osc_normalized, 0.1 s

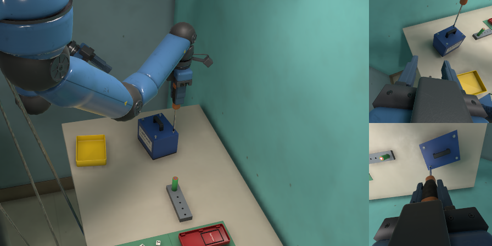R 504 179 241, 0 0 -100, -3 100 0, 30. L 314 403 210, 74 -38 -56, -51 -86 -10, 55. Base. Camera 67 -898 1076, 31 71 -63, 94 -34 9

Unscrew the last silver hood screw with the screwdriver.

[0.000, 0.001, 0.000, -0.011, -0.002, 0.299, 0.99, 0.000, 0.000, 0.000, 0.000, 0.000, 0.000, -0.16, 0.000, 0.000, 0.000]
